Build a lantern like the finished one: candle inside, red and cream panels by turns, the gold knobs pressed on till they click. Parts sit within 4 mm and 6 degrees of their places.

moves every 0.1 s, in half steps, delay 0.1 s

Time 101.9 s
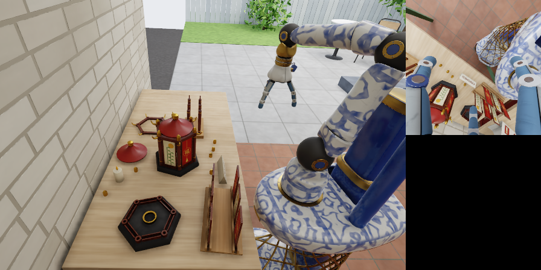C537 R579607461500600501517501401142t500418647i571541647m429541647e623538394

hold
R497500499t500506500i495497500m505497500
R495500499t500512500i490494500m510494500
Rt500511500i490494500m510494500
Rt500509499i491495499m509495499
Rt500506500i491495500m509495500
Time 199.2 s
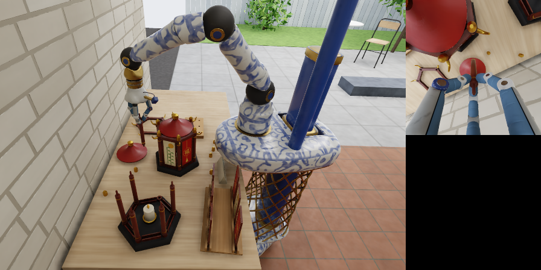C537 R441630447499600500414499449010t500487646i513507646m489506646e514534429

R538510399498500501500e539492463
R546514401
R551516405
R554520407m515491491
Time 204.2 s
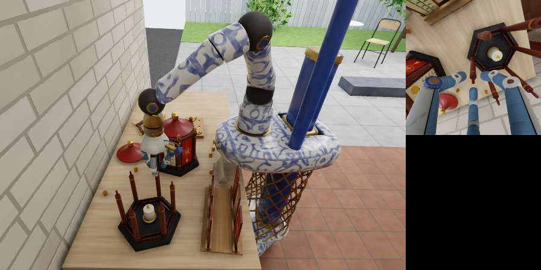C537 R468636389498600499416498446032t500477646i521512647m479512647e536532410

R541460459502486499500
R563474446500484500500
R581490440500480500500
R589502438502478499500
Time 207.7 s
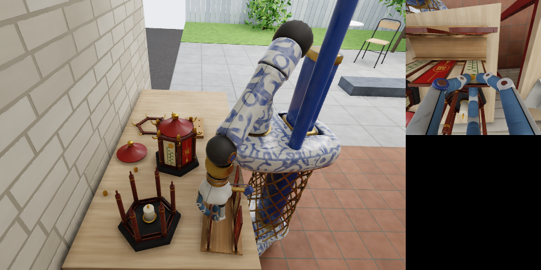C537 R515650354500600501444500417011t500487647i512507647m488507647e558536400

Rt500499500i494497500
Ri494497499
Rt500501499i497499498m504498498
Rt500506497i493497495m510495495
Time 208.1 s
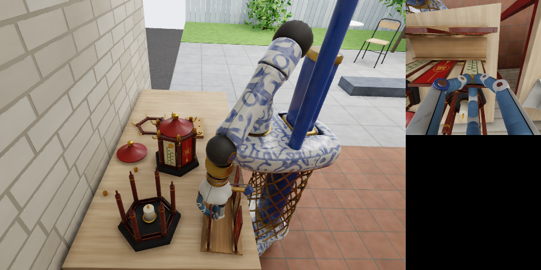C537 R515650354500600501444500417008t500487647i508504648m487506647e558536400

Rt500509495i488494492m515493492
Rt500510495i486493491m516492491
R500498500i487495492m516491491
R500488500
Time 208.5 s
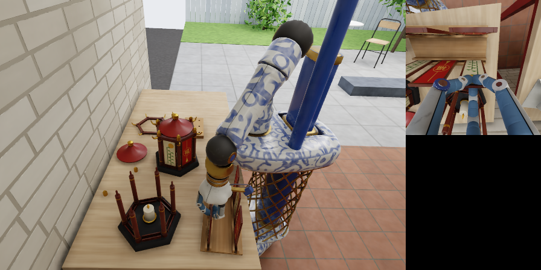C537 R515650354500600501444500417003t500490645i506501645m489506647e558536400

R500474500m515491491
R500464500i488497493
R502464499
R502476499
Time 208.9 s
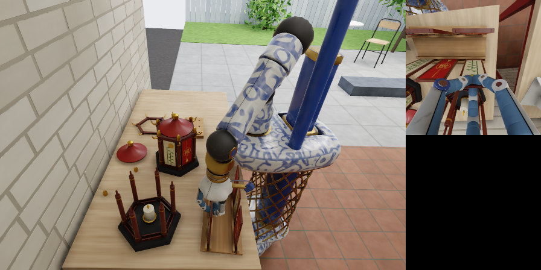C537 R515645354500600501444500417003t500490645i506501645m489506647e559533403

hold
hold
hold
R495488503
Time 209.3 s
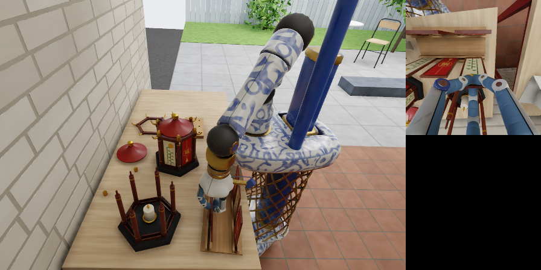C537 R515643354500600501444500417003t500490645i506501645m489506647e559532403

R486470504
R471446506500504500500e500486519
R460424507500506500500e496482525
R452410510501506502500i487498494m515490491e491480528
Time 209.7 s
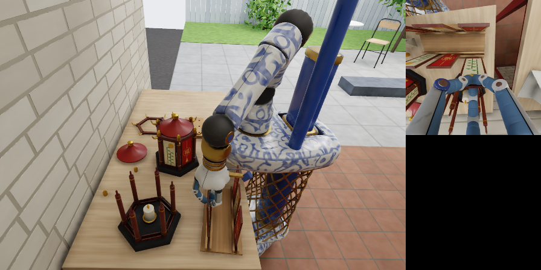C537 R509632355499600500442500418003t500490645i506501645m489506647e558530407

R444404512501506502500e488482526
R440404512501506502500
R435410515501508502500
R426418521501508502500
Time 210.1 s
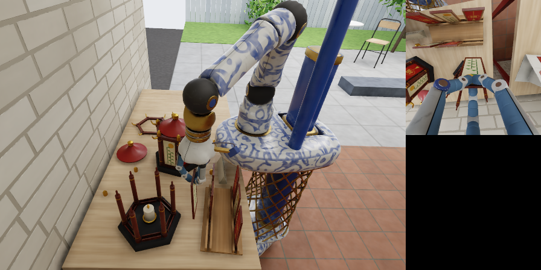C537 R497612358498600501438499421003t500490645i506501645m489505647e554526412

R418430526501508502500
R410456528500508504500
R404486531500508504500
R406522533501508502500e452530475
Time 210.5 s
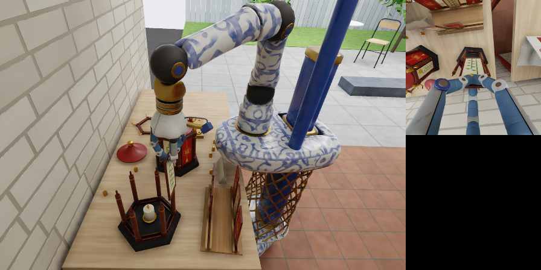C537 R481602363496600501434498425003t500490645i506501645m489505647e548527412

R411554530501506502500
R421576524500506504500
R432588519500506504500i487499493m516490490
R442596516500506504500
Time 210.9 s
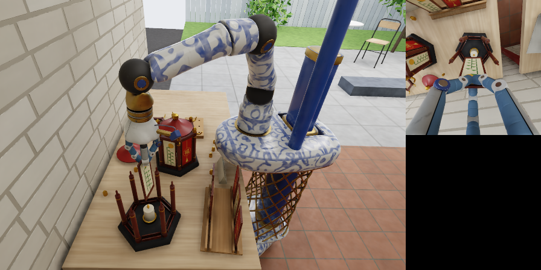C537 R461616370495600502430498428003t500490645i506501645m489505647e535537405

R451600511499506503500
R461592509499504503500
R471580506i488495492m516492491e473540479
R481556504
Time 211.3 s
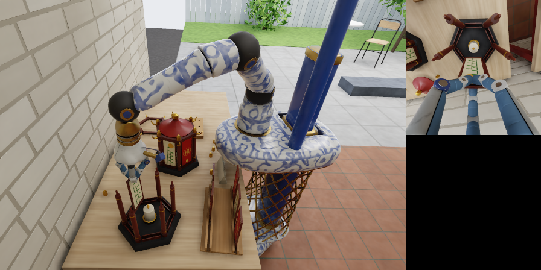C537 R452634372494600503428498431003t500490645i506501645m489505647e528544402

R491534501
R498514501i488496493
R500504500
R500500500
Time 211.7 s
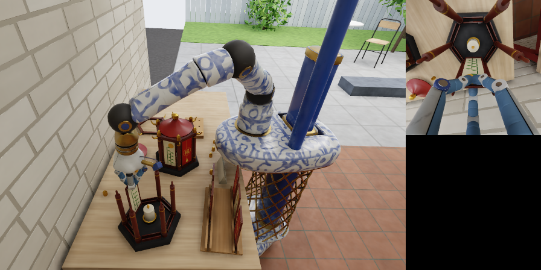C537 R451640372494600502428497431003t500490645i506501645m489506647e525548399

hold
Rm515491491
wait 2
R482504506500502500500i487497493
R465508511499504503500
R467510510
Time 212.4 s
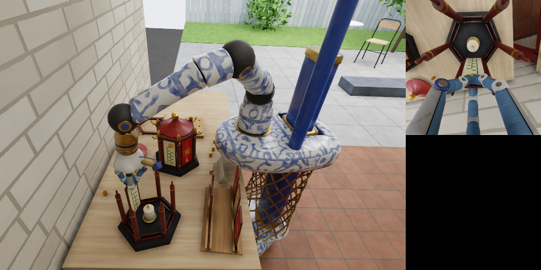C537 R449641372494600502428497431003t500490645i506501645m489505647e524549399

R481510507
R493512504
R497514502
R500516500
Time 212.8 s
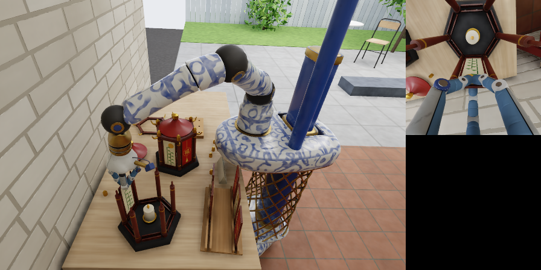C537 R444643374493600502427496432003t500490645i506501645m489505647e520552399

R501516502
R501512502500490500500
R501508502500482500500
R500502500500486500500
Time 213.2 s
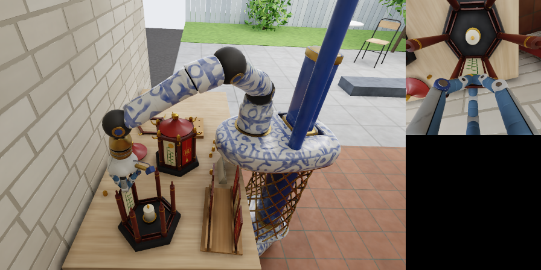C537 R444647374493600502429496430003t500490645i506501645m489505647e520553399

R500500500i488496493m516492491
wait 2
Rm515492491
Rt500503498i494499496m510495494
Rt500495501i504505500m501501498
Rt500489501i511509501m494505499
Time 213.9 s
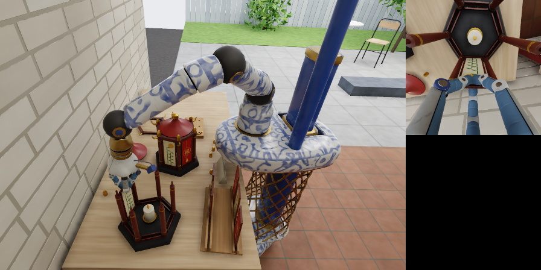C537 R444647374492600501433496426003t500490645i506501645m489506647e519552400

Rt500489502i512510502m493505500
Rt500492501i511508501m493504500
Rt500498501i505503501m497502501
Ri501500500
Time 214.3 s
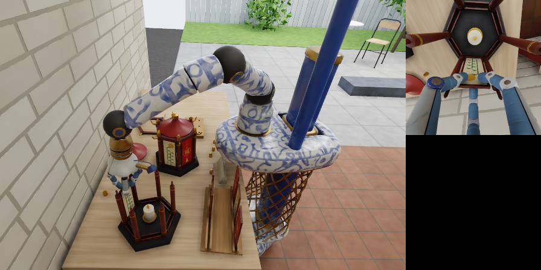C537 R444647374492600501433496426025t500479647i517510646m483510646e519552400

hold
hold
hold
hold
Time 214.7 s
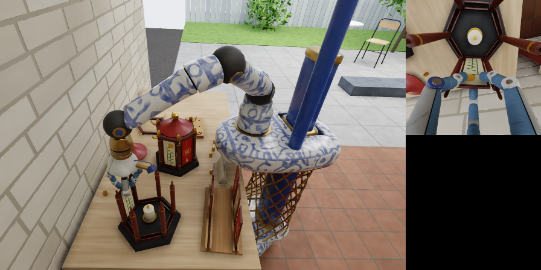C537 R444647374492600501433496426026t500479647i519511646m482511647e519552400

hold
R500490500t500499499i501501500m499500499
R500480500
R503470501t500499500m499500500
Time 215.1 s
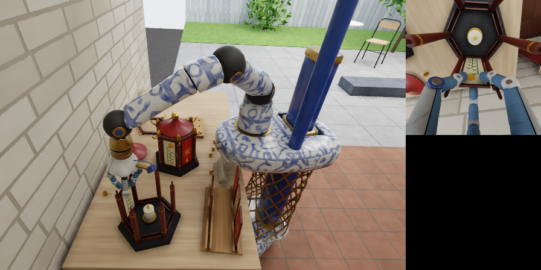C537 R444646374492600501433496426026t500479647i519511646m482511647e519552400

R505464501
R521466499
R541474499501498497500e535472500
R566474498501496497500
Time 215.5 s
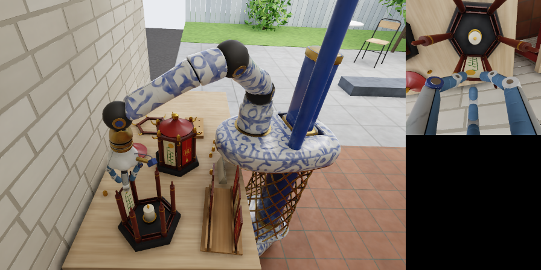C537 R447639374492600501433496426029t500478647i519511646m481511647e524547401

R585470498500494496500
R598468500500492496500
R607470500500492493500
R611476499500490493500
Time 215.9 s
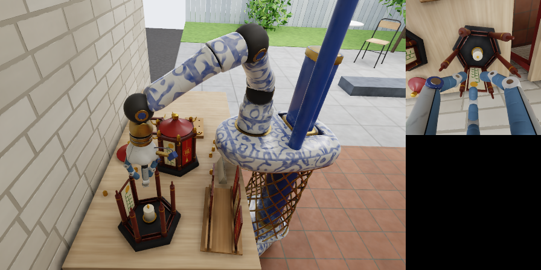C537 R463634374494600500437497423029t500478647i519511646m481511647e534538404

R611484504500490493500e564456534
R612500508500492493500e559462533
R611516511501494495500e550470533
R607534511500496496500e543478526
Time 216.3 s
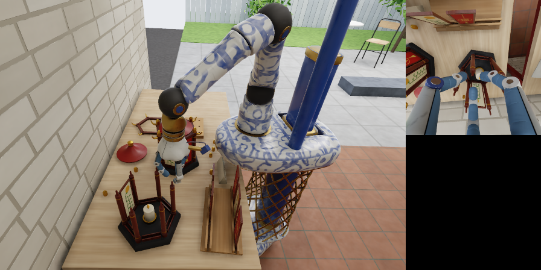C537 R487631374498600500442499419029t500478647i519511646m481511647e548528412

R602544512
R589544510
R576538506
R553526503
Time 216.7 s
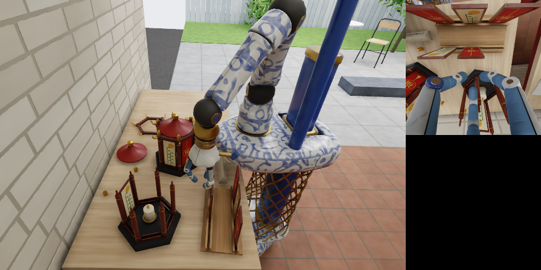C537 R510640376500600500443499418029t500478647i519511646m481511647e557523417

R533516501
R514506501
hold
hold
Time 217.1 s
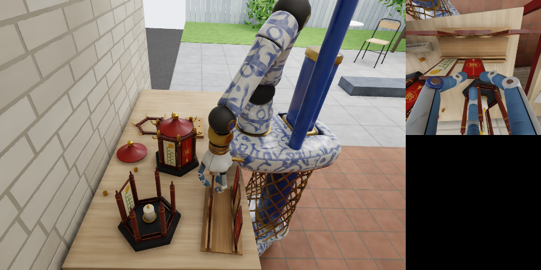C537 R517643377500600500443500418029t500478647i519511646m481511647e559523417

hold
R500500500
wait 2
R498514501501498502500
R498530501
R499534498
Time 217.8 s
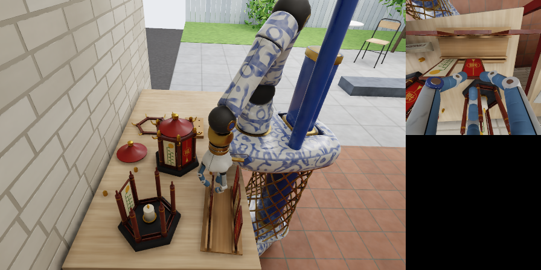C537 R517644377500600500444500417029t500478647i519511646m481511647e559524416

R500530500
R501518502
hold
hold
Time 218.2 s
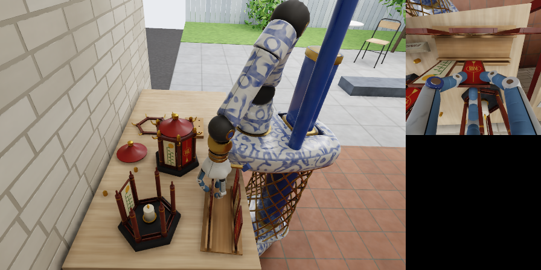C537 R517650376500600500444500417029t500478647i519511646m481511647e557526412

hold
Rt500505500i496498500m505498500
hold
Rt500506500i496498500m505497500
Rt500506500i496497500m505497500
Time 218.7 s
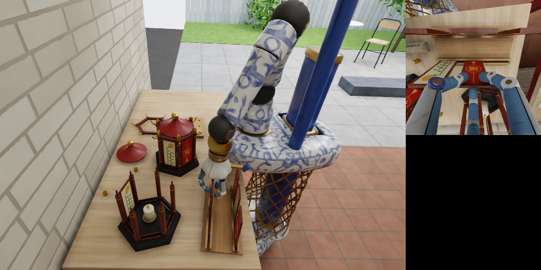C537 R517650377500600500444500417021t500482647i516510646m484509647e557526412

Rt500505500i496497500m505497500
Rt500506500i496497500m505497500
Rt500506500i496498500m505497500
Rt500500499i496498500m501499499
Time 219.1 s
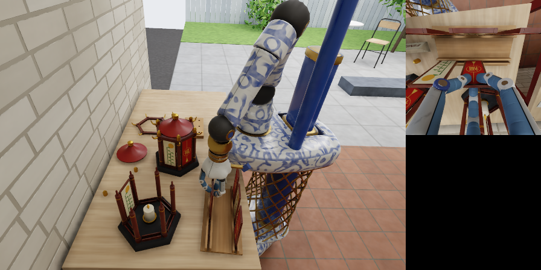C537 R517650377500600500444500417010t500488647i512507647m489507648e557526412

Rt500499499i495498500
Ri495497500
Ri495497500
Rt500503499i496498498m505498498
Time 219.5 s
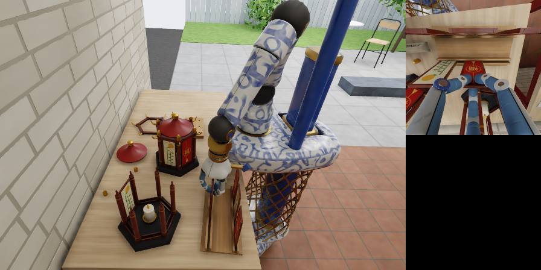C537 R517650377500600500444500417008t500488647i509504648m488507647e557526412

Rt500507497i492496494m510495495
Rt500510495i488494491m515492492
R500492500t500510495i487494491m516491491
R500482500i488495493
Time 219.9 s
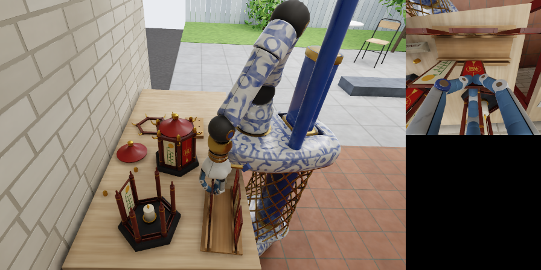C537 R517650377500600500444500417003t500491645i506501645m489506647e557526412

R500470500i488496493
R500462500
R500470500
R500484500
